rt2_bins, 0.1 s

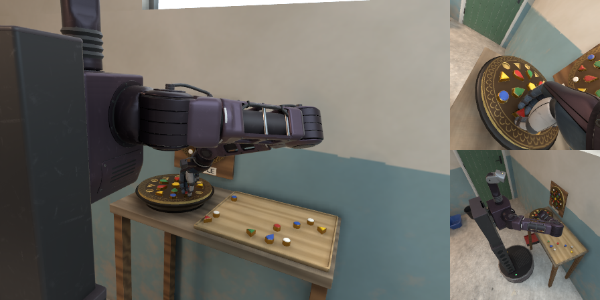R 396 -47 60, 0 0 -100, 58 81 0, 13, tips 13 27 104, 20 53 106, 5 52 105, -8 35 50, -18 34 46. Base. Camera -351 -411 422, 92 31 -25, 33 -94 7

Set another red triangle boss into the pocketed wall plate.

0 127 127 134 128 128 128 152 128 125 128 128 131 128 128 131 128 128 128 129 128 128 129 128 128 128
